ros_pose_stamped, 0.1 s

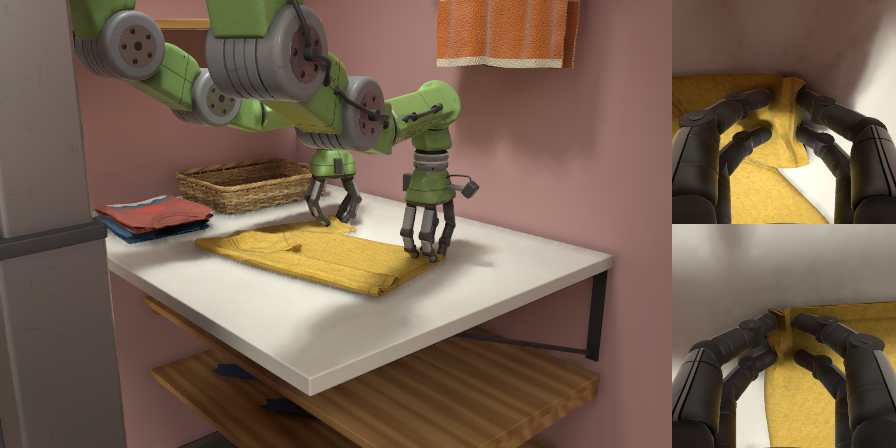R 559 -61 816, 0 0 -100, -99 -16 0, 13, tips 19 -13 147, 18 16 146, -18 16 146, -18 -15 147. L 592 225 816, 1 0 -100, 90 -44 0, 21, tips 18 18 147, 18 -19 146, -18 -19 146, -18 19 146. Base. Camera -351 -797 1193, 66 70 -27, 73 -68 -1
right_pose: {position: {x: 0.5588, y: -0.0612, z: 0.8163}, orientation: {x: -0.760, y: 0.649, z: -0.002, w: 0.001}}
right_gripper: {position: 0.0132}
right_thumb: {thumb_x: 0.0185, thumb_y: -0.0130, thumb_z: 0.1471}
right_index: {index_x: 0.0184, index_y: 0.0162, index_z: 0.1465}
right_middle: {middle_x: -0.0184, middle_y: 0.0163, middle_z: 0.1465}
right_ring: {ring_x: -0.0184, ring_y: -0.0153, ring_z: 0.1469}
left_pose: {position: {x: 0.5918, y: 0.2253, z: 0.8156}, orientation: {x: 0.850, y: 0.527, z: 0.002, w: 0.001}}
left_gripper: {position: 0.0207}
left_thumb: {thumb_x: 0.0184, thumb_y: 0.0176, thumb_z: 0.1466}
left_index: {index_x: 0.0184, index_y: -0.0191, index_z: 0.1461}
left_middle: {middle_x: -0.0184, middle_y: -0.0188, middle_z: 0.1460}
left_ring: {ring_x: -0.0184, ring_y: 0.0192, ring_z: 0.1464}
base: {forward: 0.0000, left: 0.0000, turn_left: 0.000}

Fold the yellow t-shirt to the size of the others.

right_pose: {position: {x: 0.5550, y: -0.0626, z: 0.8135}, orientation: {x: -0.761, y: 0.649, z: -0.002, w: 0.001}}
right_gripper: {position: 0.0036}
right_thumb: {thumb_x: 0.0185, thumb_y: -0.0070, thumb_z: 0.1466}
right_index: {index_x: 0.0184, index_y: 0.0117, index_z: 0.1465}
right_middle: {middle_x: -0.0184, middle_y: 0.0113, middle_z: 0.1464}
right_ring: {ring_x: -0.0184, ring_y: -0.0093, ring_z: 0.1464}
left_pose: {position: {x: 0.5874, y: 0.2273, z: 0.8117}, orientation: {x: 0.850, y: 0.527, z: 0.001, w: 0.002}}
left_gripper: {position: 0.0128}
left_thumb: {thumb_x: 0.0184, thumb_y: 0.0125, thumb_z: 0.1466}
left_index: {index_x: 0.0184, index_y: -0.0151, index_z: 0.1466}
left_middle: {middle_x: -0.0184, middle_y: -0.0161, middle_z: 0.1461}
left_ring: {ring_x: -0.0184, ring_y: 0.0142, ring_z: 0.1464}
